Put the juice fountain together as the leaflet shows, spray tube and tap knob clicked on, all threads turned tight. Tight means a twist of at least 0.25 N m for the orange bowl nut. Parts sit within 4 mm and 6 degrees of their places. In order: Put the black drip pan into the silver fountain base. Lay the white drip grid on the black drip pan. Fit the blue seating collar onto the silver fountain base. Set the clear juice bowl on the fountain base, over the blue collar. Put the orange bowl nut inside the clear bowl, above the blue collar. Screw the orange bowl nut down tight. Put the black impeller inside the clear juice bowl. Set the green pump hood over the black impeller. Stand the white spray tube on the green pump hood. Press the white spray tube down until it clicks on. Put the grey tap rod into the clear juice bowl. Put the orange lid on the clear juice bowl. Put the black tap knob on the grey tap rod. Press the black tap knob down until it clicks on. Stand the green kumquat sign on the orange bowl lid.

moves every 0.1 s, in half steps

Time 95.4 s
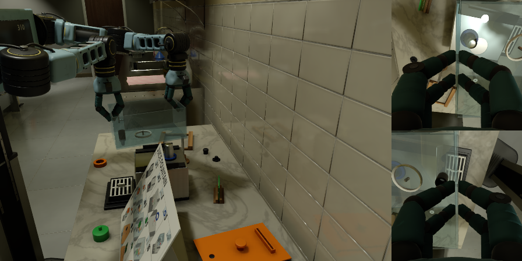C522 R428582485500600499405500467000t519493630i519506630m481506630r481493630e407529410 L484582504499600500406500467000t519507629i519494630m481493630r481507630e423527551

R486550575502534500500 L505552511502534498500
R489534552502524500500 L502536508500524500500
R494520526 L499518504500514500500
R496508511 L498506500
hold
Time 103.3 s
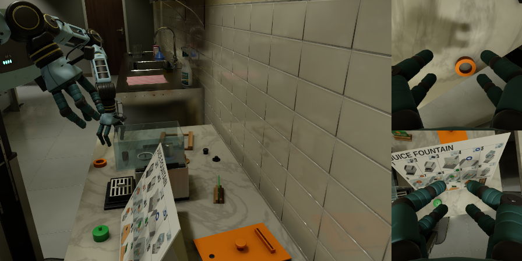C522 R441554406546589503505500400025t519479631i519520631m481521631r481479631e355514358 L404634551500600500453500412059t519538631i519462631m481463631r481537631e376533606

L403586516500470500500
L409578514500474500500
L425560511500482500500
L444542506500488500500
L466524504
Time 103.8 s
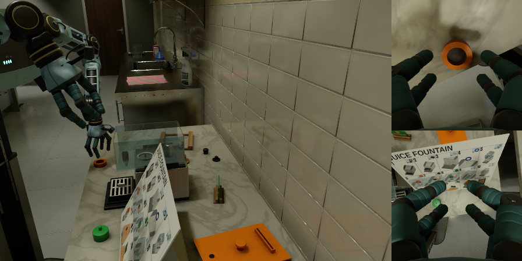C522 R441554406547588502505500400025t519479631i519520631m481521631r481479631e355514358 L388648554500600500467500406059t519538631i519462631m481463631r481537631e373539605

hold
hold
L498500500
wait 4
L500500502
hold
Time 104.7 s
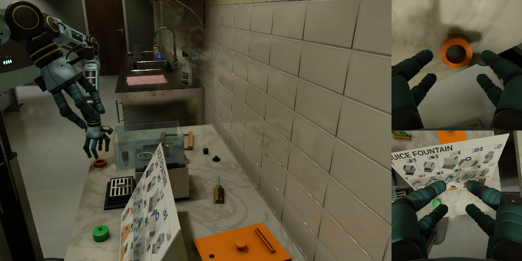C522 R441554406547588502505500400025t519479631i519520631m481521631r481479631e355514358 L387649554500600500468500405059t519538631i519462631m481463631r481537631e373539605

hold
L500500500
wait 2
L498516500
L498532500500498498500
L498546500
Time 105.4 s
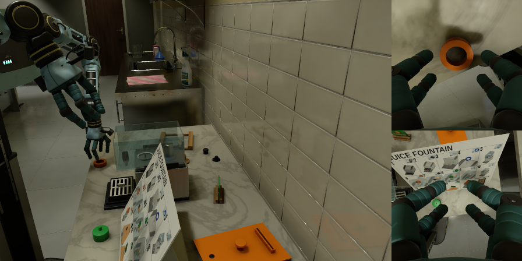C522 R441554406547588502505500400025t519479631i519520631m481521631r481479631e355514358 L387651554500600500468500405059t519538631i519462631m481463631r481537631e373541605

L500552500
L498550500
L498542498
L498526498
L498512500
